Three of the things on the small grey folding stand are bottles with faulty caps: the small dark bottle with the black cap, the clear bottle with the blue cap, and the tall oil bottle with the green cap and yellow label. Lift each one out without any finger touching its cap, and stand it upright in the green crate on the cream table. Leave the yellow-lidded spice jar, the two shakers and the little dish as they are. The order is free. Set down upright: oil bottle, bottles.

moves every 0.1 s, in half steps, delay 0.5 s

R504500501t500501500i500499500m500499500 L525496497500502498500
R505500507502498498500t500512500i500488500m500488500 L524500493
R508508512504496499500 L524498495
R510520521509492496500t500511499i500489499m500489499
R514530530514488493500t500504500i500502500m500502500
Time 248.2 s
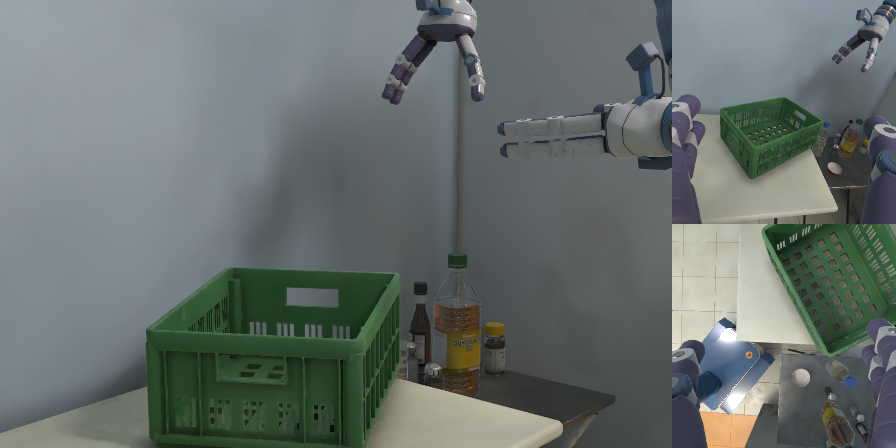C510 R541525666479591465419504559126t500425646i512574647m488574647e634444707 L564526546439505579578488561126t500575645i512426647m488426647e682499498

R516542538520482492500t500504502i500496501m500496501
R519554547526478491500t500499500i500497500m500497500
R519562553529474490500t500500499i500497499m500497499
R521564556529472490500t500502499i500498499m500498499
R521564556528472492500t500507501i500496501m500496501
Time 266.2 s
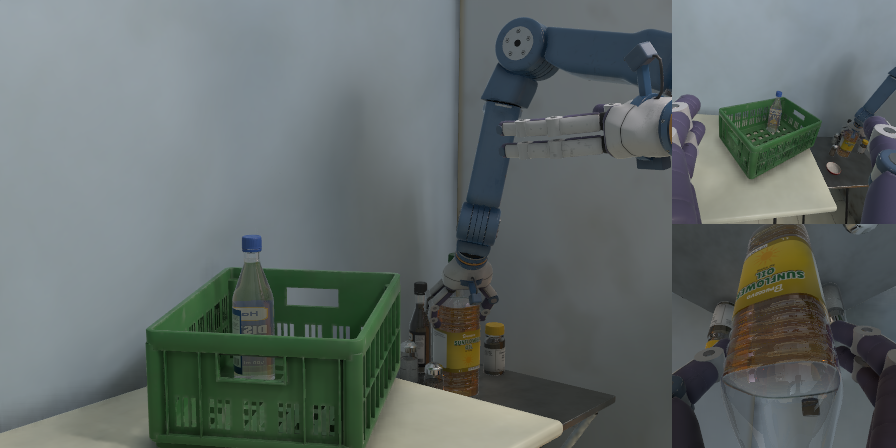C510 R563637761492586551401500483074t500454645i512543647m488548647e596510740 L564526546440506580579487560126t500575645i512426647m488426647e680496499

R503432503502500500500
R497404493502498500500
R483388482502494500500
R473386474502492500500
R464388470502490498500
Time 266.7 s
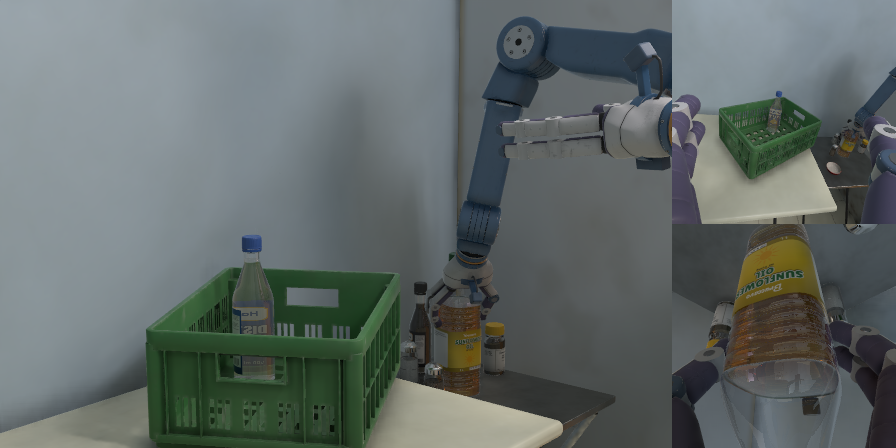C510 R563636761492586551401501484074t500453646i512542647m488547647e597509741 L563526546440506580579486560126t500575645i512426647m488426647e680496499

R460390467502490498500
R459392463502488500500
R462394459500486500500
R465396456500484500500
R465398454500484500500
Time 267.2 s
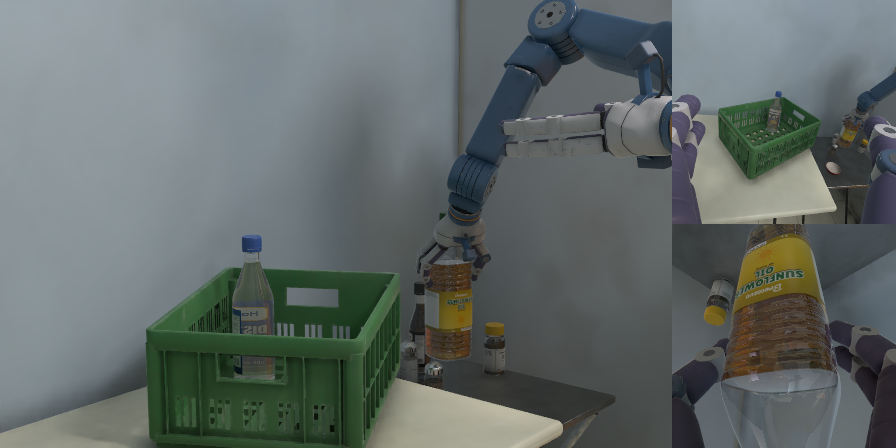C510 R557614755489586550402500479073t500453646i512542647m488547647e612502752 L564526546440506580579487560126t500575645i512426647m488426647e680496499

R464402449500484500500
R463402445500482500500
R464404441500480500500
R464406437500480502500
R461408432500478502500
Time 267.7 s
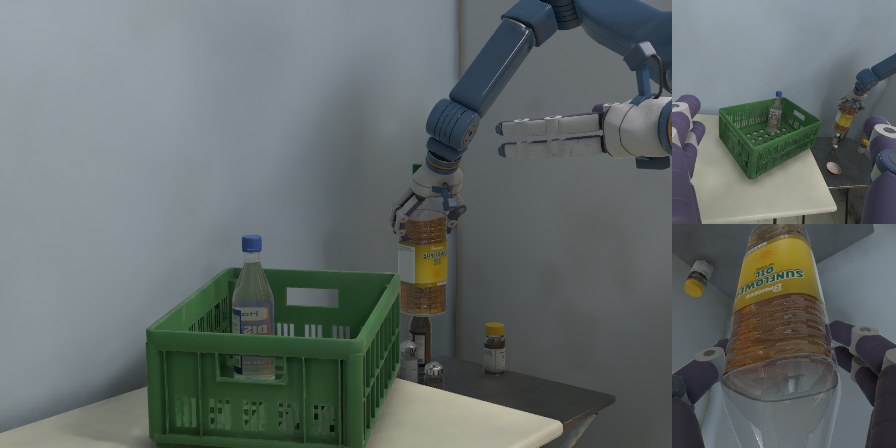C510 R543587742483586548406500466073t500453646i512542647m488547647e612482743 L564526546440506580579487560126t500575645i512426647m488426647e680496499

R462414428500476502500
R460418422500474502500
R458424417500474502500
R460438412500472502500
R457450405500470502500
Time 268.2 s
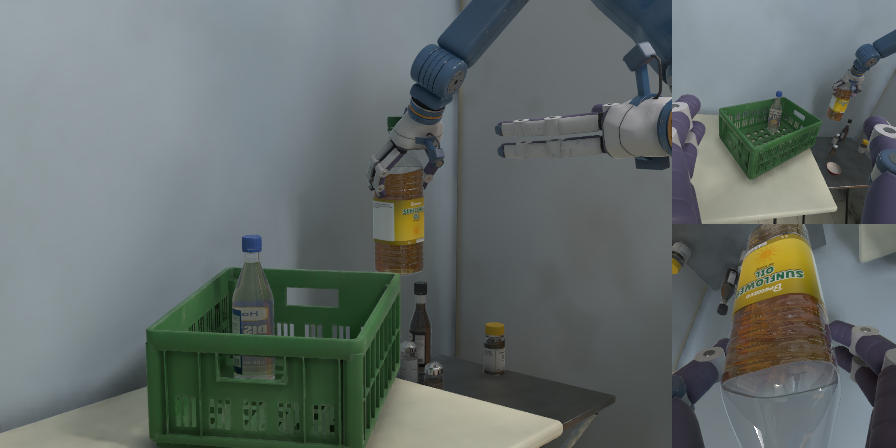C510 R532567728476586545412500452073t500453646i512542647m488547647e611467727 L563526546440506580579487560126t500575645i512426647m488426647e680496499

R456468400500468502500
R454488398498466502500
R454514400498464502500
R456538411498466502500
R461564424498468502500
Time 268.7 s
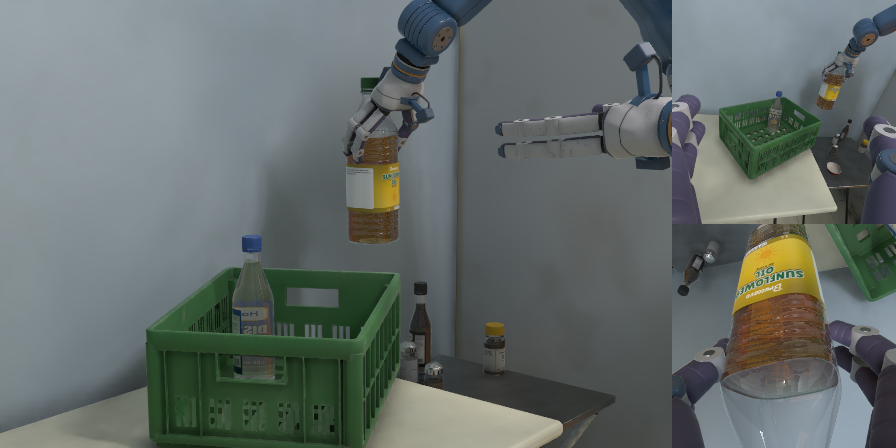C510 R520550707466586539426501433073t500453646i512542647m488547647e611454703 L563526546440506580579487560126t500575645i512426647m488426647e680496499

R466582439498470502500
R475596456500474502500
R480604467500476502500
R488608479500482502500
R492608488498486502500
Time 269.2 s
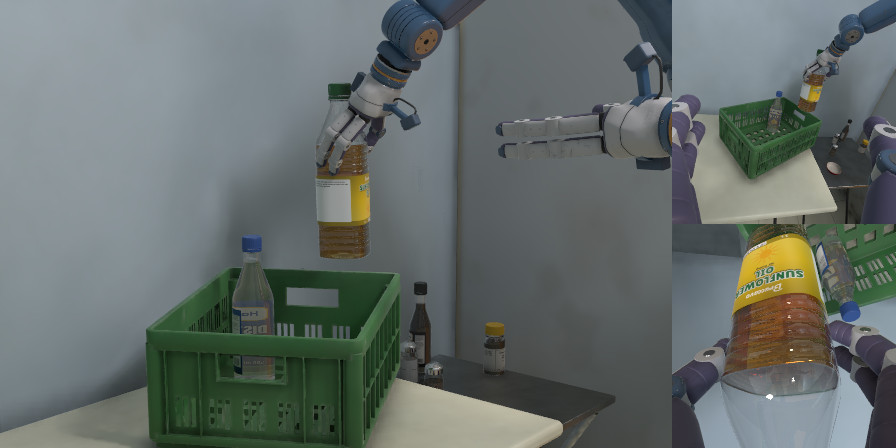C510 R506556680456586526450501413073t500454646i512542647m488547647e603459679 L563526546440506580579486560126t500575645i512426647m488426647e681497499

R501598494
R504580499499496504500
R510560502
R512542503500498502500
R513528505
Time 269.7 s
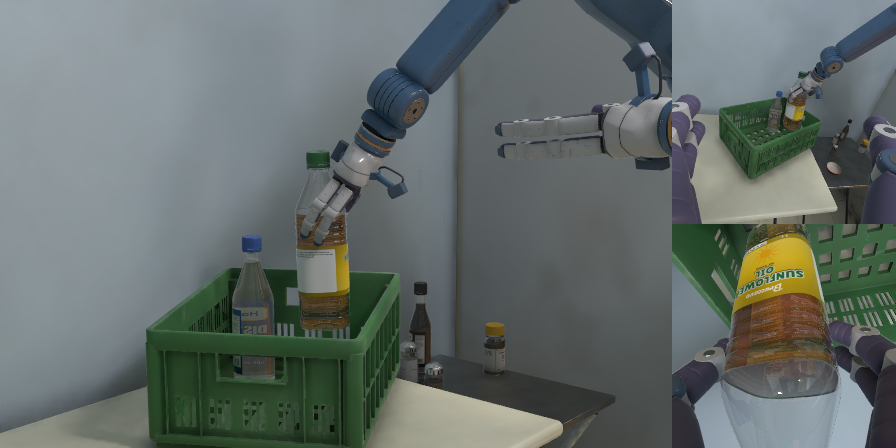C510 R500580672453586519465501406073t500454646i512542647m488547647e592471674 L563526546440506580579486560126t500575645i512426647m488426647e681497499

R513520505
R513512505
R514508503
hold
hold
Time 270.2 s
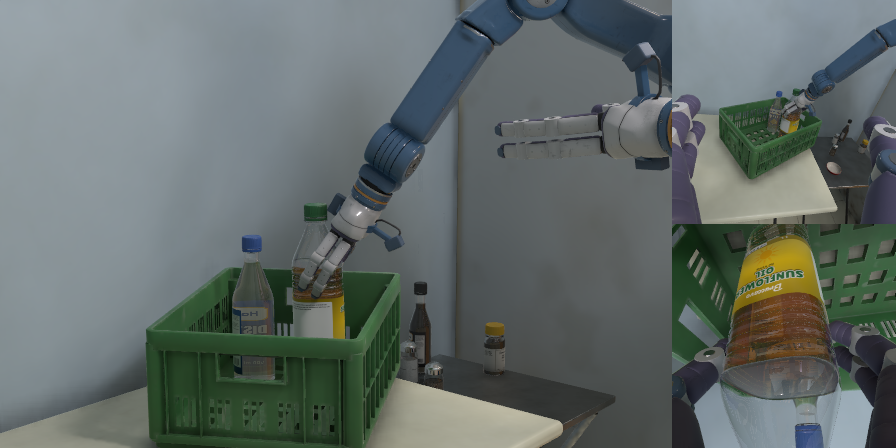C510 R498598671452586516469500405073t500454646i512542647m488547647e585485673 L563526546440506580579486560126t500575645i512426647m488426647e681497499

hold
R509510506t500519498i500484498m500485499
R509508506t500506500i500495500m500495500
Rt500499500i500501500m500501500
R509506506t500497500i500503500m500503500
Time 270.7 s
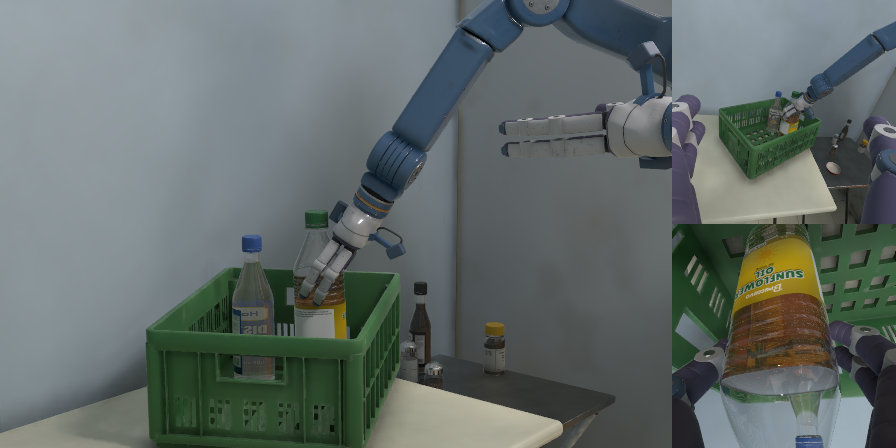C510 R499600671452586516469500405073t500453645i512542647m488547647e583487673 L564526545440506580579487560126t500575645i512426647m488426647e680496499

Rt500496500i500505500m500505500
Rt500490500i500513500m500510500
R511500504i500514500m500507500
Rt500495500i500508500m500503500
Ri500502500
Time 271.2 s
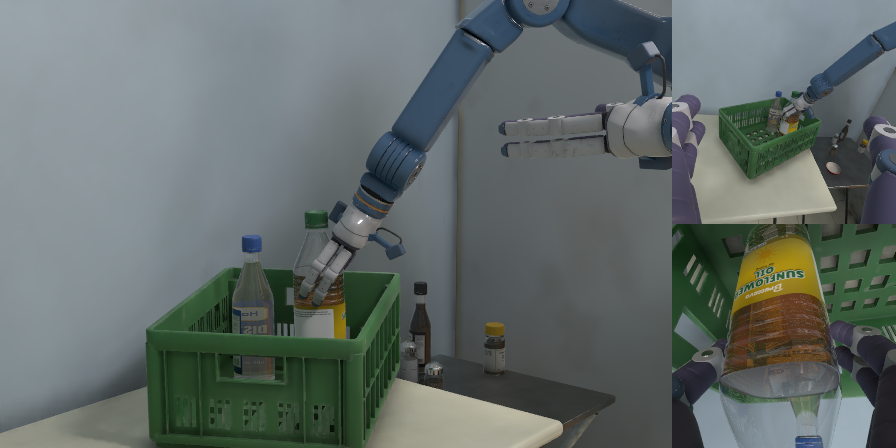C510 R499601671452586516469500405077t500451645i512544647m488549647e583487673 L564526545440506580579487560126t500575645i512426647m488426647e680496499

R514490503t500501500i500498500
R518478502
R527460500
R533444499502502502500
R551432501500506502500
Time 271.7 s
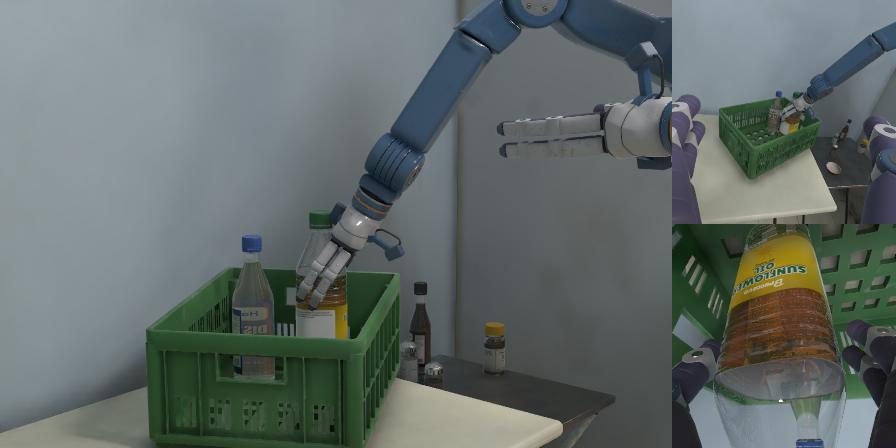C510 R498601671452586516469500405097t500442645i512557647m488556647e583488673 L564526546440506580579487560126t500575645i512426647m488426647e680496499

R569428503500512502500
R579440515500516502500
R581456534498522500500
R575476559498528500500
R570488585498532498500t500502500i500498500m500499500
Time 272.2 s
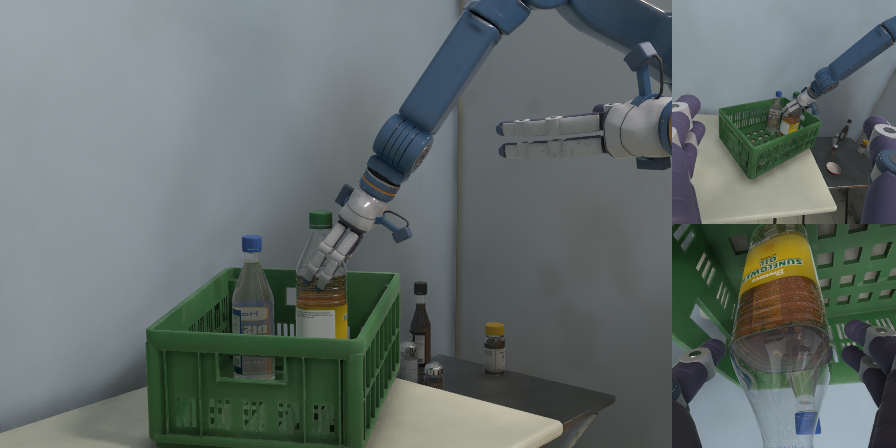C510 R502592670452586516468500405095t500443645i512556647m488556647e587481673 L564526546440506580579487560126t500575645i512426647m488426647e680496499

R558500601501532496500t500504500i500496500m500496500
R548510609501534496500i500496500
R543520614503536497500t500503500i500496500m500496500
R535524612503534497500t500502500i500496500m500496500
R533532613503534497500t500502500i500496500m500496500
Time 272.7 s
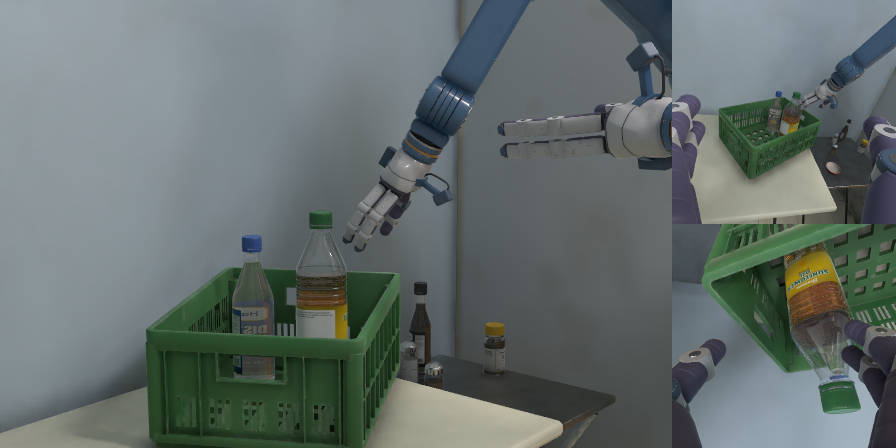C510 R520580678455586523452498412095t500443645i512556647m488556647e599464674 L564526545440506580579487560126t500575645i512426647m488426647e680496499

R530536615503532497500t500499500i500499500m500499500
R531540613505532497500t500507500i500494500m500494500
R533546613505532497500t500501500i500499500m500500499
R532550609504530499500t500508500i500493500m500494500
R532552607504528499500t500499500i500501500m500501500
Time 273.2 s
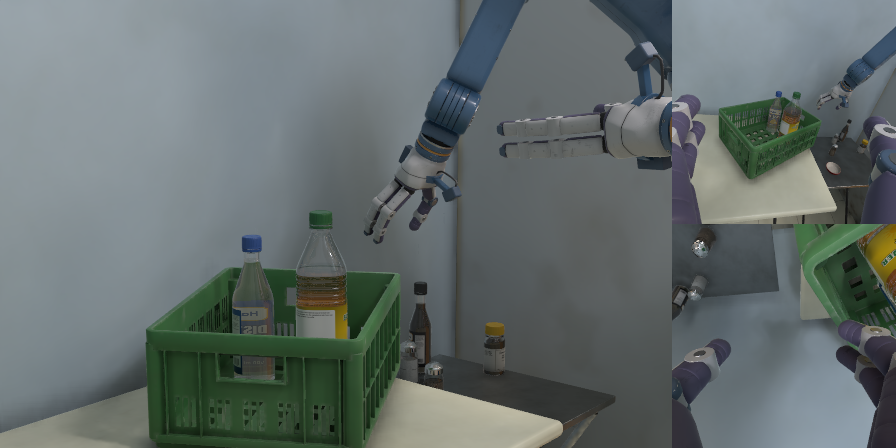C510 R530583704465588533429499429086t500447645i512550647m488551647e599464699 L564526545440506580579487560126t500575645i512426647m488426647e680496499

R534552606504528499500t500499500
R536554608505528497500t500498500i500503500
R538556606504528499500
R537556602504526499500
R540558601504524501500
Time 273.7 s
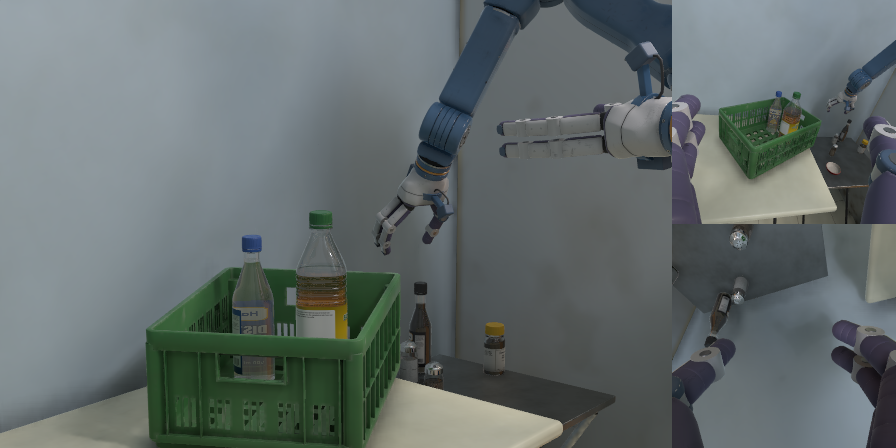C510 R536596732477588542413501451075t500453646i512545647m488546647e600480729 L564526546440506580579487560126t500575645i512426647m488426647e680496499

R540558599506522501500
R542560599504520501500
R539560594503520503500
R531558582503516503500
R524558569504510501500
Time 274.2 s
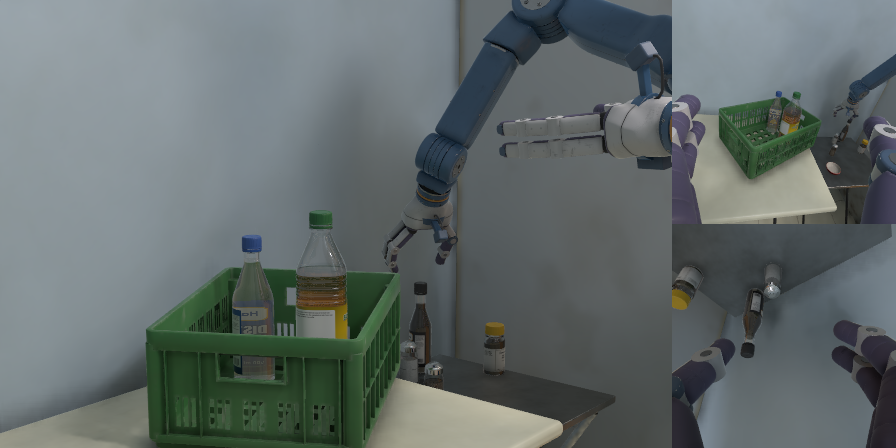C510 R543609754487587547405502470079t500451646i512547647m488548647e603492741 L564526546440506580579487560126t500575645i512426647m488426647e680496499

R516546548502506500500
R512534531
R509516516
hold
hold
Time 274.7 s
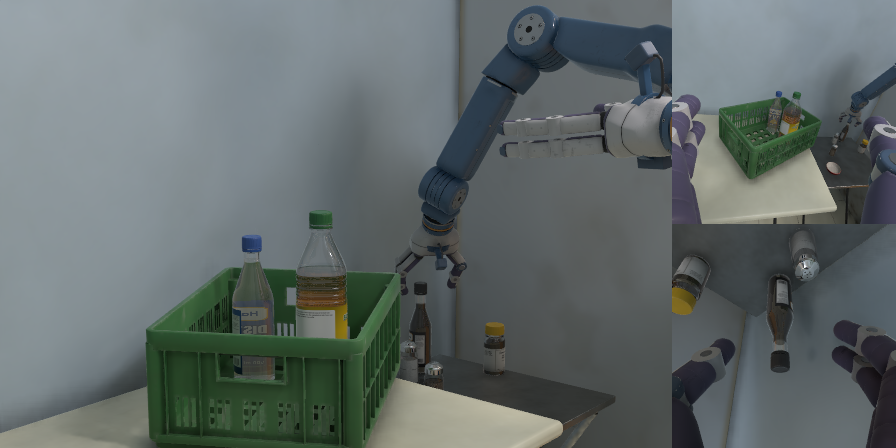C510 R550628778494586551401501486079t500451646i512547647m488548647e600508744 L564526546440506580579487560126t500575645i512426647m488426647e680496499

hold
hold
hold
hold
R514492503
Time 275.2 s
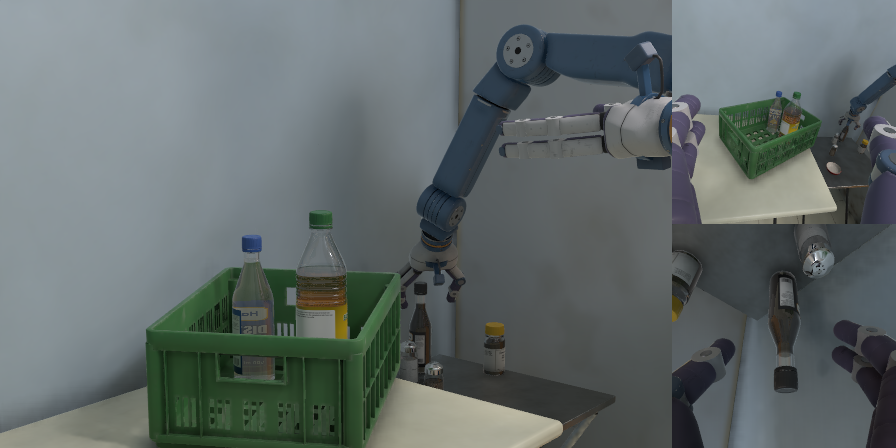C510 R550633782494586551401500487079t500451646i512547647m488548647e597512741 L564526546440506580579487560126t500575645i512426647m488426647e680496499

hold
hold
hold
R513498507504496499500t500506500i500495500m500495500
R514504513508492500500
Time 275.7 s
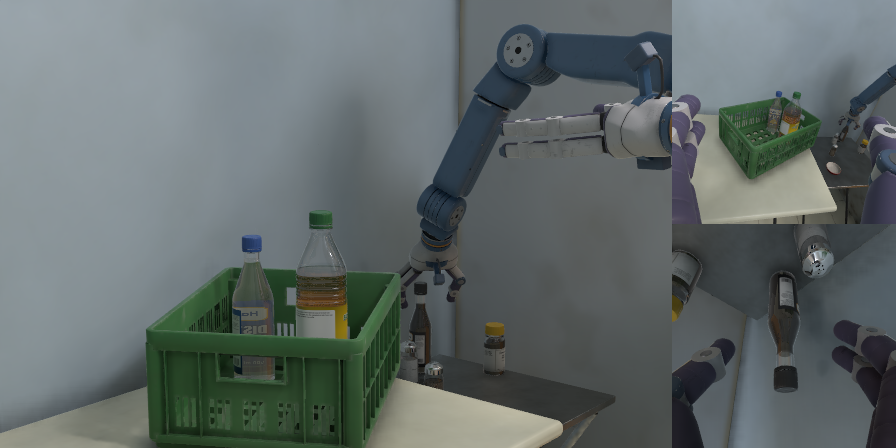C510 R550633782494586551401500487079t500451646i512547647m488548647e597512741 L564526546440506580579487560126t500575645i512426647m488426647e680496499

R517510524512486501500
R518516530514482501500i500496500m500496500
R521520535516478501500t500502500i500498500m500498500
R521524535518478504500t500507500i500494500m500494500
R523526538515478505500t500503500i500498500m500498500
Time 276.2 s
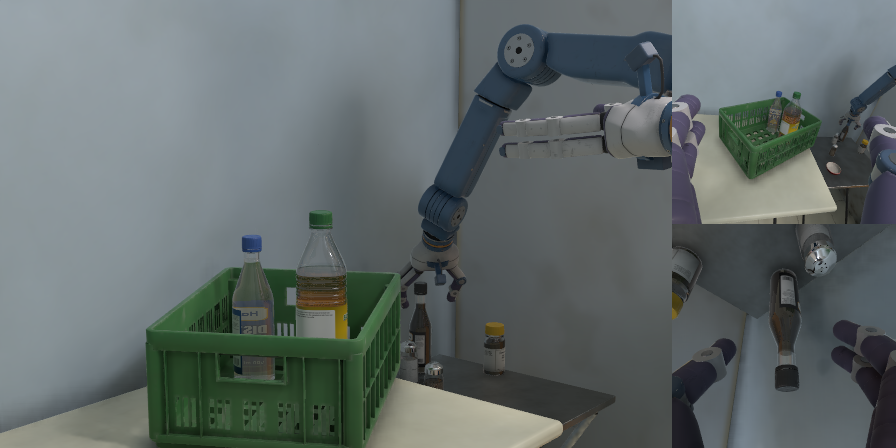C510 R550634782493585552401501485075t500453646i512546647m488546647e597512742 L564526546440506580579487560126t500575645i512426647m488426647e680496499

R520530539513478507500t500507499i500494499m500494499
R513536542509482506500t500499500i500500499m500499500
R507542544507488504500t500501500i500499500
R500538537503494503500m500499500
R500530529m500499500
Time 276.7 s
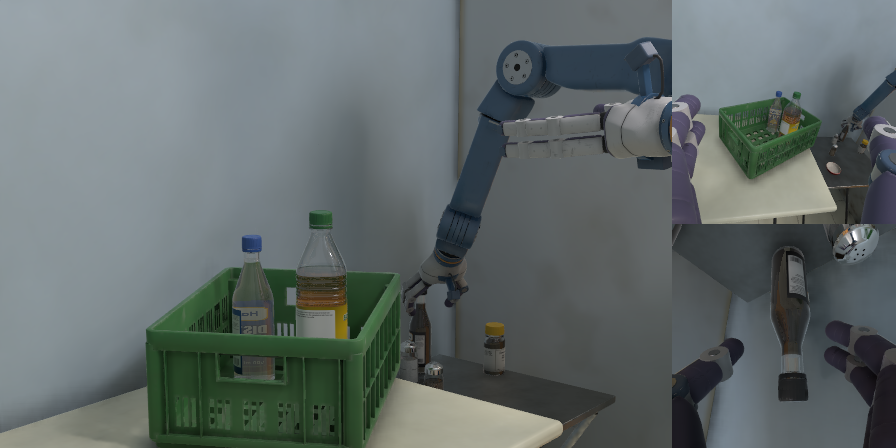C510 R552639790482578560405502469063t500460646i512540647m488540647e597519741 L564526546440506580579487560126t500575645i512426647m488426647e680496499

R502520521t500504500i500497500m500497500
R503512515t500508499i500494499m500494499
R508506510t500502500i500498500m500498500
R509504506t500498500m500501500
Rm500502501
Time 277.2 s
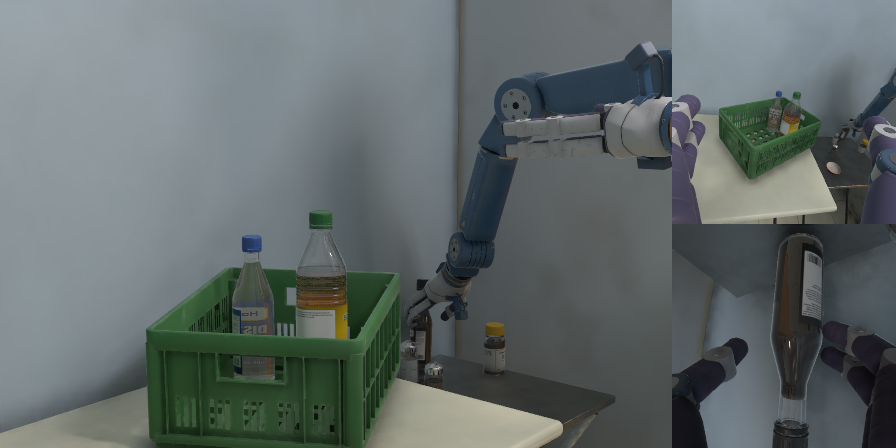C510 R552650800472573562409500459059t500462645i512538646m488538646e595532738 L564526546440506580579487560126t500575645i512426647m488426647e680496499

Ri500501500
hold
Rt500512500i500488500m500488500
Rt500512500i500488500
Rt500512500i500488500m500487500
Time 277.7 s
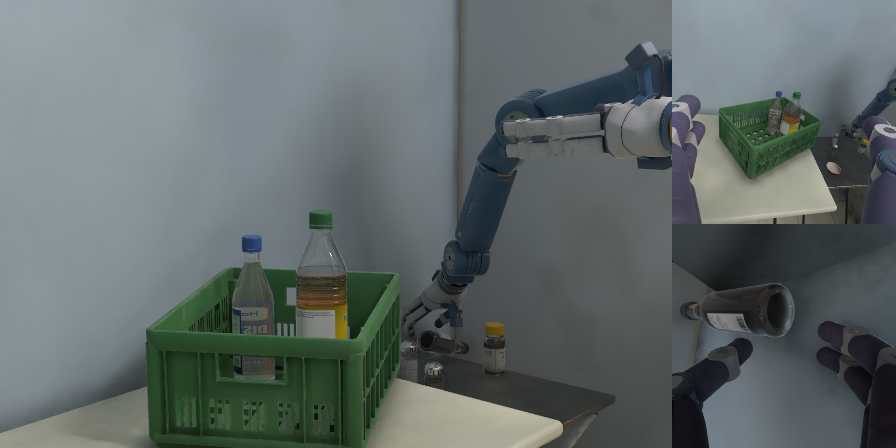C510 R551654804472573562409500459053t500465645i512535646m488535646e595540735 L564526546440506580579487560126t500575645i512426647m488426647e680496499

Rt500502500i500499500m500498500
Rt500507498i500495499m500494498
Rt500501500i500499500m500498500
Rt500508498i500494498m500493498
Rt500501501i500497501m500498501
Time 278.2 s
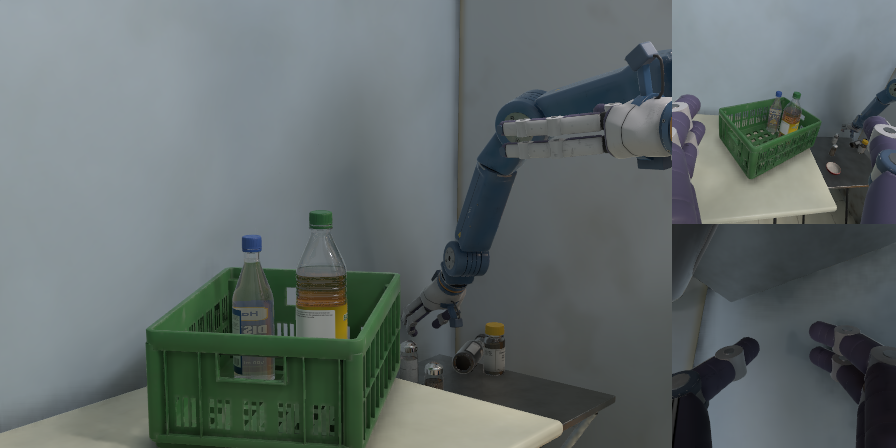C510 R551654804472573562409500459033t500474645i512525647m488525647e595541735 L564526546440506580579487560126t500575645i512426647m488426647e680496499

Rt500504499i500497499m500497499
Rt500499501i500499501m500500501
Rt500504499i500498499m500497499
Rt500498501i500502501m500501501
Ri500500501
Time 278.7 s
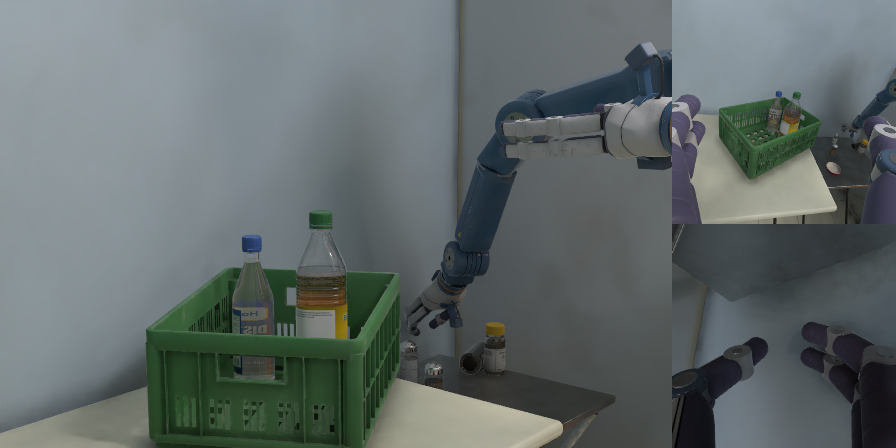C510 R551654804472573562409500459023t500480644i512521646m488520646e595541735 L564526546440506580579487560126t500575645i512426647m488426647e680496499

Ri500501501
hold
R513488497t500488500i500512500m500512500
R513476495t500482500i500518500m500518500
R516462493500500500500
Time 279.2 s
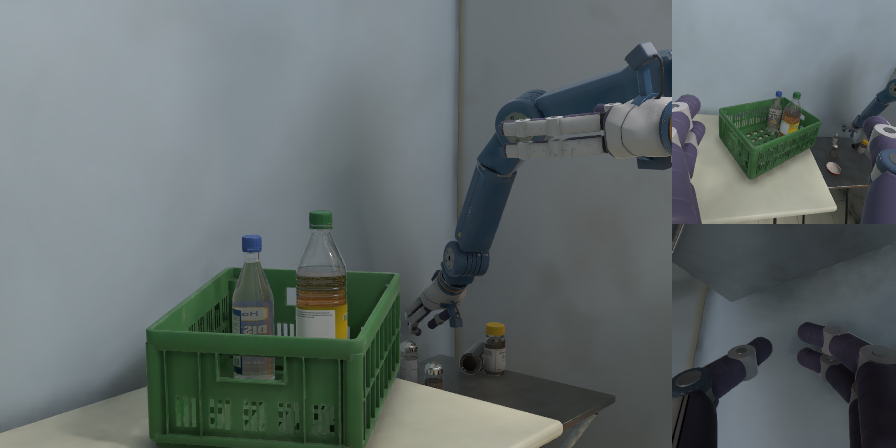C510 R551654804472573562409500459020t500481645i512520646m488519646e595541735 L564526546440506580579487560126t500575645i512426647m488426647e680496499

R518452492497502497500
R522450492493506496500t500496500
R524458495489510494500
R528466496487514493500m500501500
R526472495487514493500
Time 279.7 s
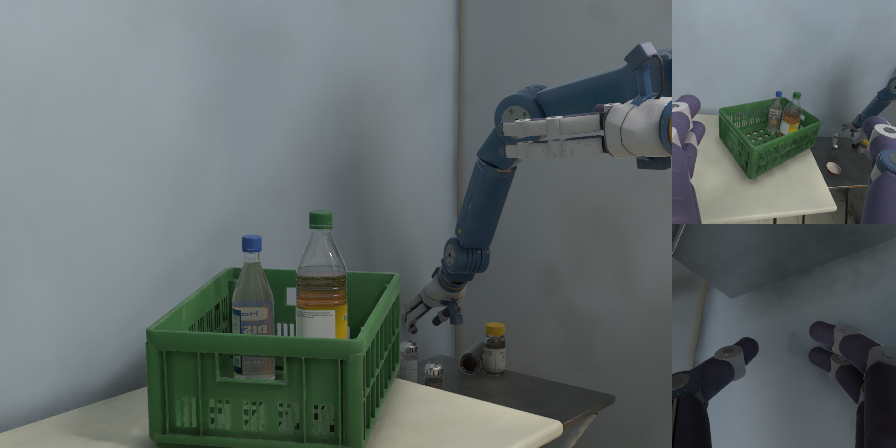C510 R551651803472573562409500458047t500467645i512532647m488531647e595538736 L564526546440506580579487560126t500575645i512426647m488426647e680496499

R528476496485514493500
R527478498485514495500
R529480498485514495500
R529480498485514495500
R529478498483514494500
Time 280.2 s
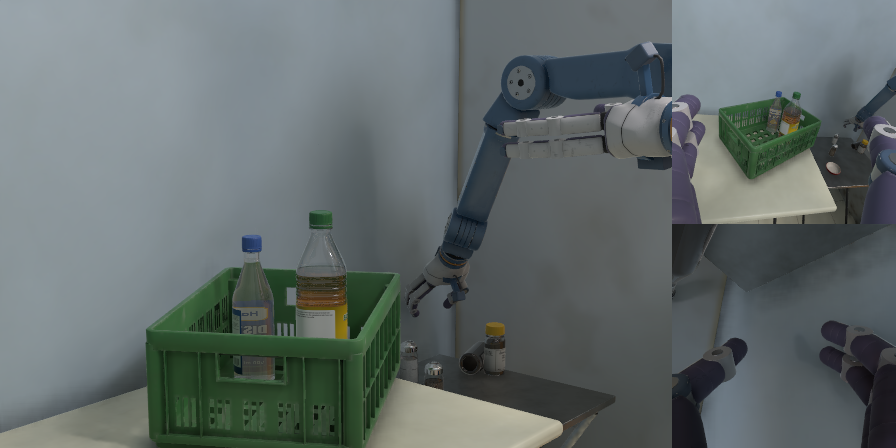C510 R555641801481580556406501466059t500461645i512538647m488537647e601523745 L564526546440506580579487560126t500575645i512426647m488426647e680496499

R531478499483516494500
R533478499480518496500
R536478502478522495500
R538478504478524497500
R541478507476526499500
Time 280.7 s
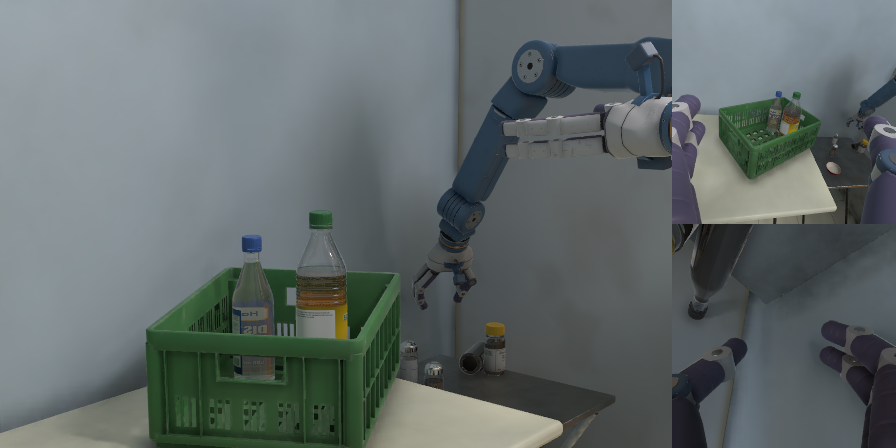C510 R559638801490588547403501477059t500461645i512538647m488538647e605519749 L564526546440506580579487560126t500575645i512426647m488426647e680496499

R543478509476526499500
R545476512473528500500
R543476511475528501500
R544478514475530503500
R544478514477528503500
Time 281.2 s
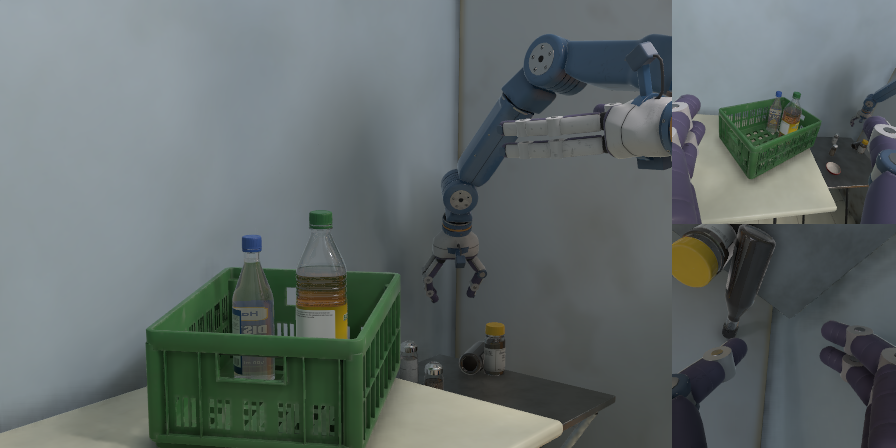C510 R565635802499595531400501494059t500461645i512538647m488538647e611517754 L564526546440506580579487560126t500575645i512426647m488426647e680496499

R544480516478528506500
R542480515480528506500
R536482512484524507500
R529482506489518506500
R522486503493512505500
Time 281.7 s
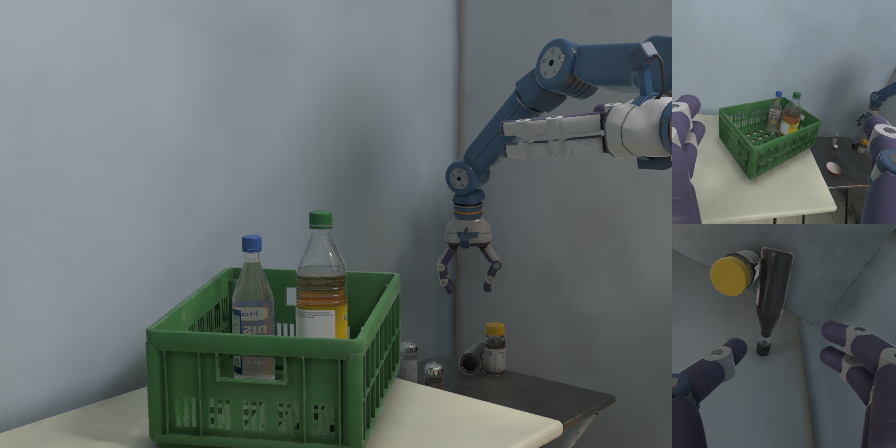C510 R574633805503600508402502519059t500461645i512538647m488538647e618520758 L564526546440506580579487560126t500575645i512426647m488426647e680496499

R516488499
hold
R509490496500502500500
hold
R508492493
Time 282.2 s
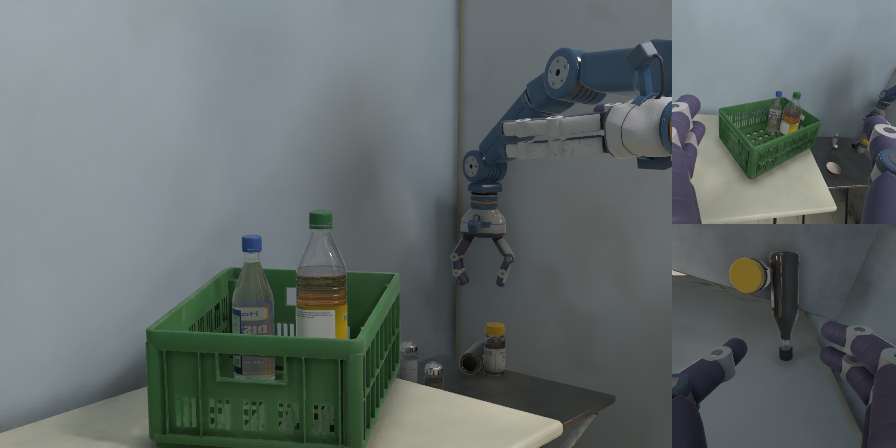C510 R581630809498600494407501538059t500461645i512538647m488538647e622523760 L564526546440506580579487560126t500575645i512426647m488426647e680496499

hold
hold
hold
hold
R508490493
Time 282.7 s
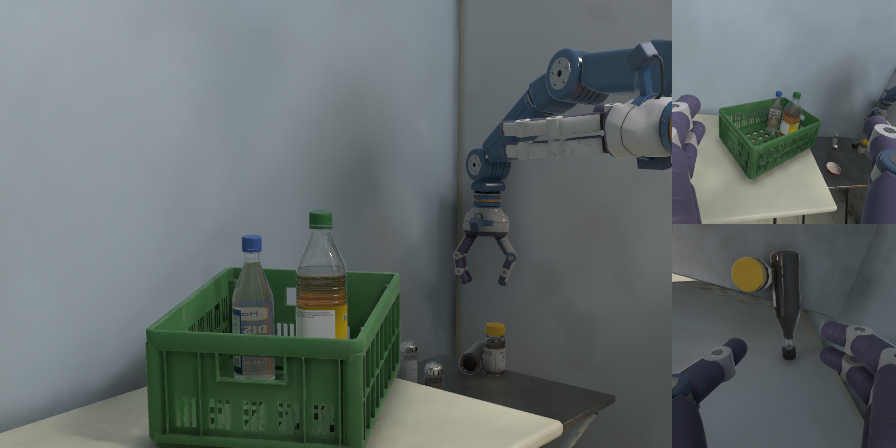C510 R582630809497600493408501540059t500461645i512538647m488538647e623523760 L564526546440506580579487560126t500575645i512426647m488426647e680496499

hold
hold
hold
R507494495 L525500497
R507504495e472516486 L525510497e457466517
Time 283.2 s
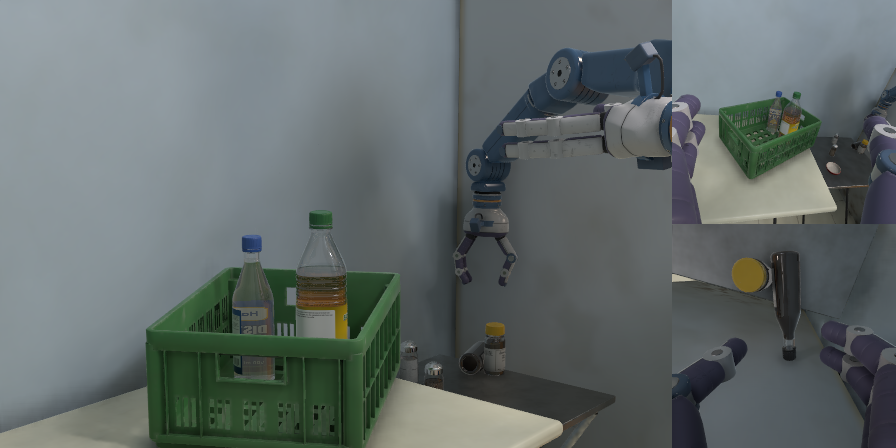C510 R582630809497600493408501540059t500461645i512538647m488538647e623523760 L564526546440506580579487560126t500575645i512426647m488426647e680496499

R506520493e474532486 L526526495e457482517
R507536495e470548485 L524540495e455494517
R505544495e461556479 L523548497e453494517
R505546495e463558480 L523550497e453496517
R505542495e469554483 L523546497e453496517
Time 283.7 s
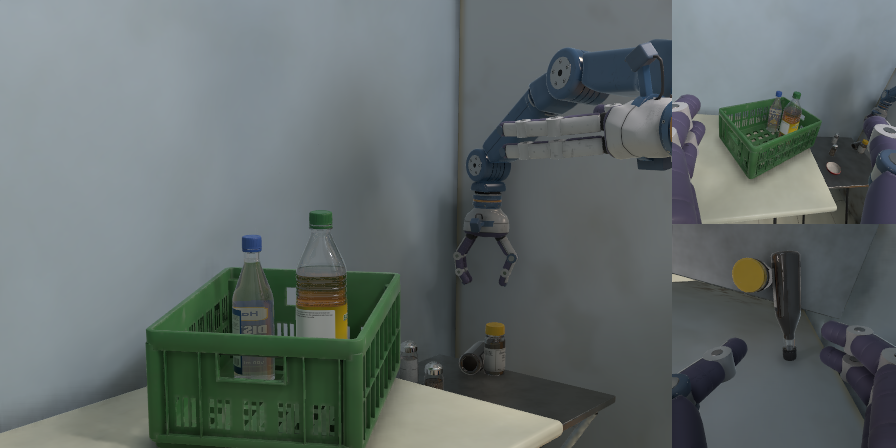C510 R582630809497600493408501540059t500461645i512538647m488538647e623523760 L564526546440506580579487560126t500575645i512426647m488426647e680496499

R507536497e474550486 L523540497e455496517
R507536495e474552486 L523540497e455498517
R507538495e476552487 L523542497e457500517
R505536495e476550487 L521540496e458500515
R505536497e476550487 L521542496e458500515
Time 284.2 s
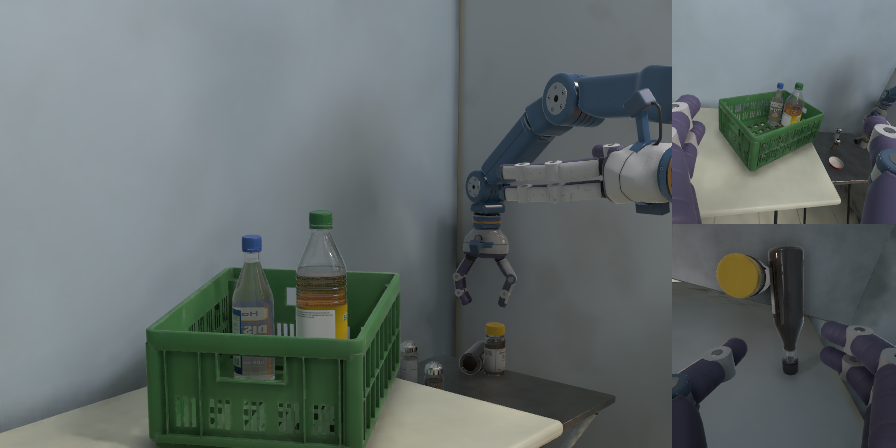C510 R582642809498600493408501540059t500461645i512538647m488538647e621534759 L564538546440506580579486560126t500575645i512426647m488426647e680506499

R505534497e478548489 L521538496e460500516
R507528495e487540493 L523530497e464502517
R507514495e489526496 L521516496e464488517
Re481510492 Le462468516
hold
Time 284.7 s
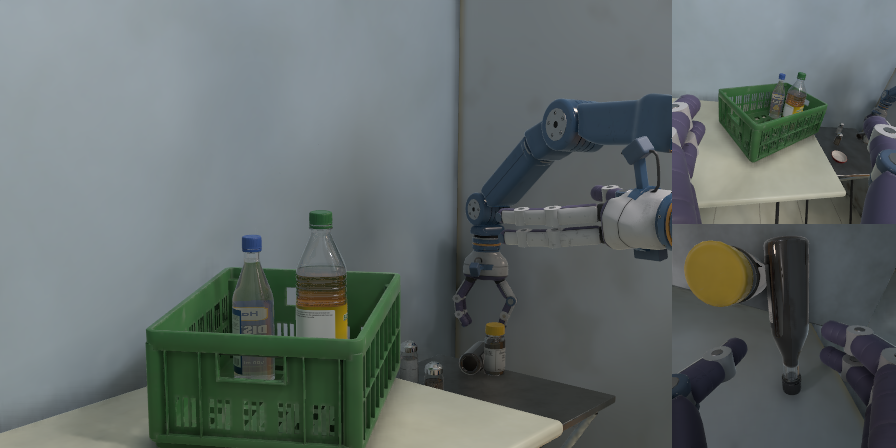C510 R582655809497600493408501540059t500461645i512538647m488538647e621548759 L564551546440506580579486560126t500575645i512426647m488426647e679519499

hold
hold
hold
R505496495
R505500495
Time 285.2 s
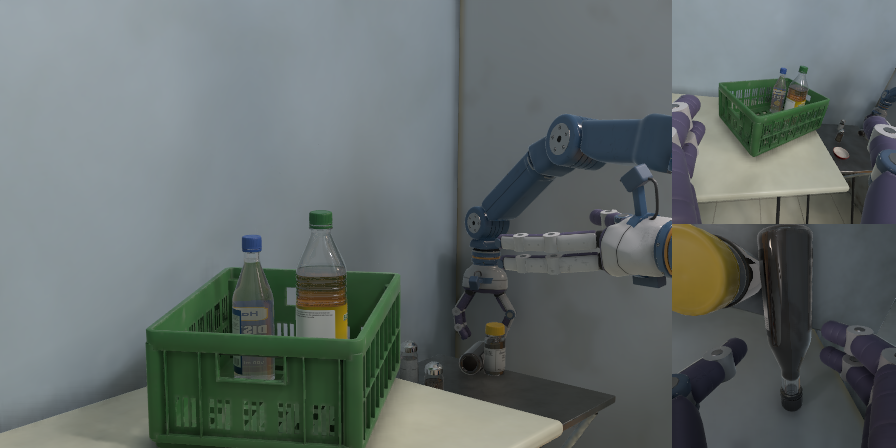C510 R582660809497600493408501540059t500461645i512538647m488538647e623554760 L564556546440506580579487560126t500575645i512426647m488426647e680525499

R503508497
R503514497
R503518497
R503520497
R503520495502500500500
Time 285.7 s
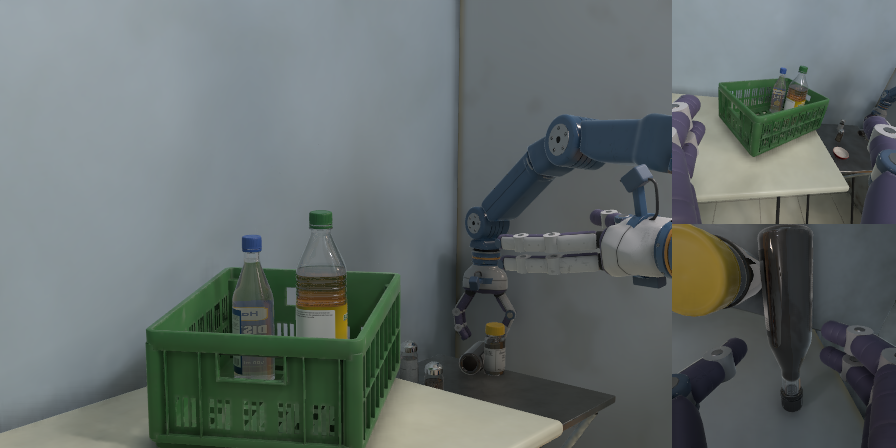C510 R582660809497600493408501540059t500461645i512538647m488538647e622554760 L564556546440506580579486560126t500575645i512426647m488426647e680525499

R503516495
R503510497
R505506497
R505502497
R505500495
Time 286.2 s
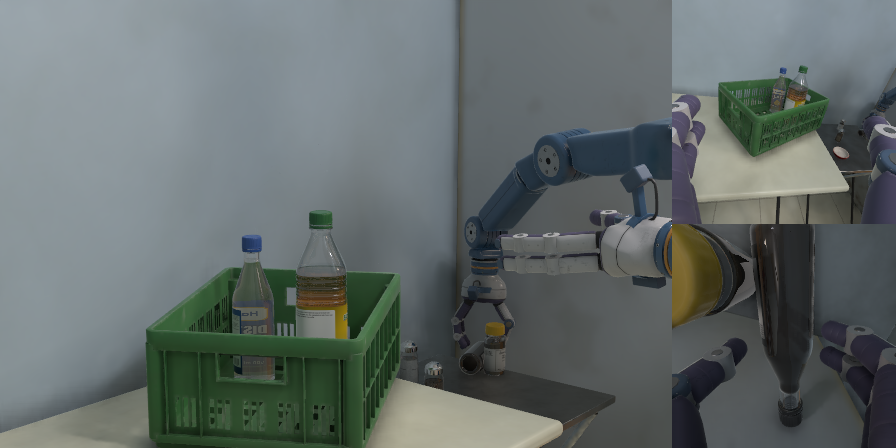C510 R581666809498600493408501540059t500461645i512538647m488538647e616560756 L564556546440506580579486560126t500575645i512426647m488426647e680525499

hold
R505496497
hold
Rt500512500i500488500m500488500
hold
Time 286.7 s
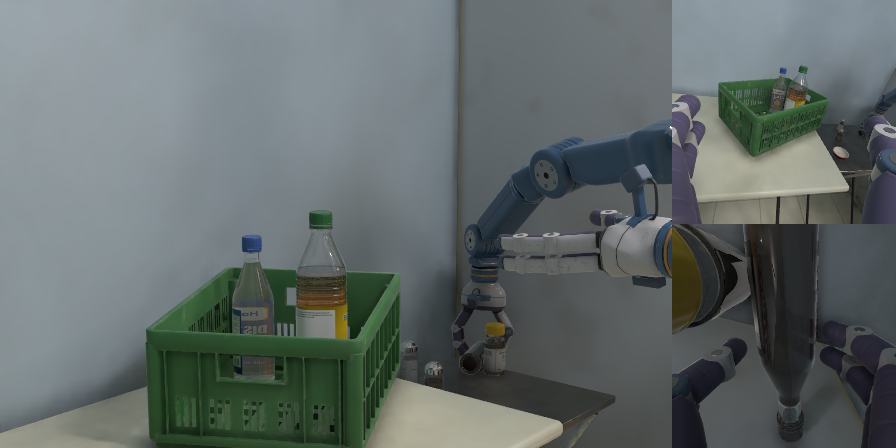C510 R581669809498600493408500540059t500461645i512538647m488538647e615564754 L564556546440506580579486560126t500575645i512426647m488426647e680525499

Rt500512500i500488500m500488500
Rt500512500i500499500m500492500
Rt500508498i500494498m500494498
Rt500516494i500486496m500487496
Rt500522490i500479493m500481493
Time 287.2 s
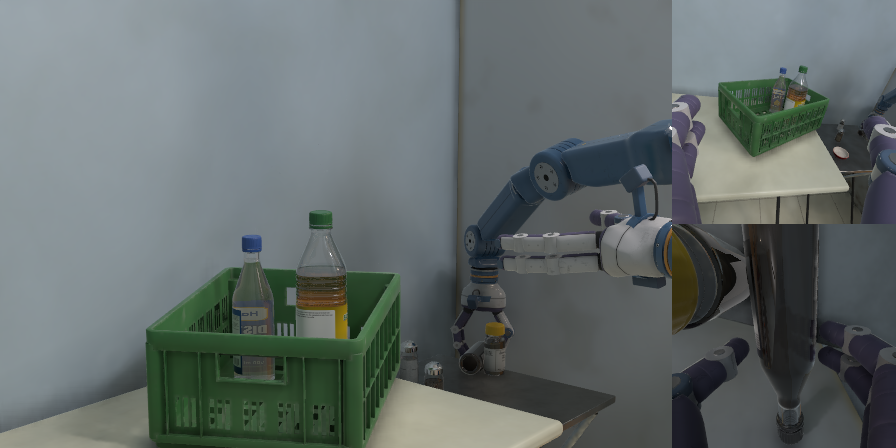C510 R581670809498600493408500540050t500466646i512533647m488533647e614565754 L564556546440506580579486560126t500575645i512426647m488426647e679525499

Rt500522491i500481494
Rt500523491i500479494m500480494
hold
hold
hold
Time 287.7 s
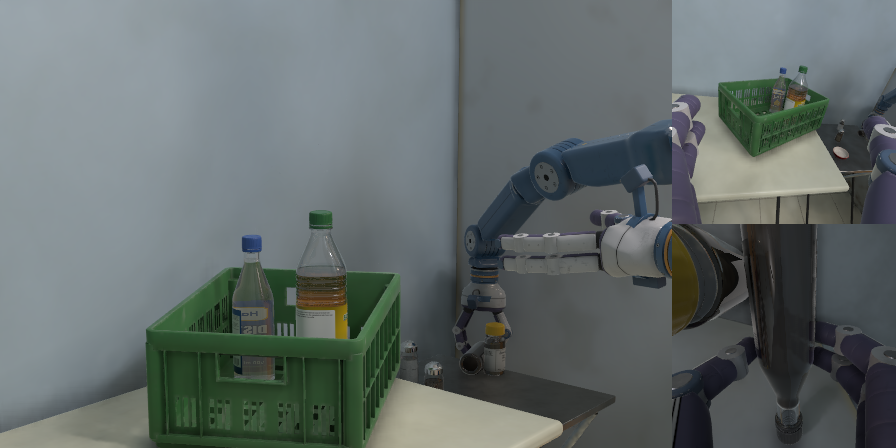C510 R581670809498600493408500540038t500473645i512528647m488528647e614565754 L564556546440506580579486560126t500575645i512426647m488426647e679525499

hold
hold
R505492497
hold
hold
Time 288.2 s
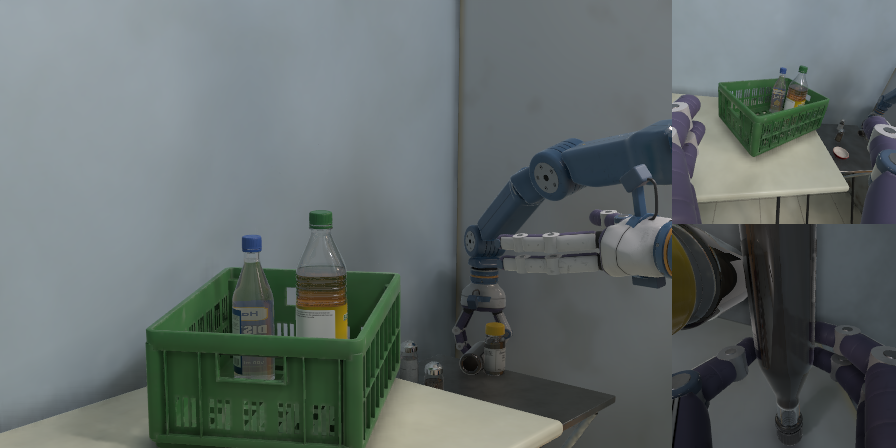C510 R581670809497600493408500540038t500473645i512528646m488527646e614565754 L564556546440506580579486560126t500575645i512426647m488426647e679525499

hold
R498484498
R490474498
R486462499500496500500
R485454501502492498500
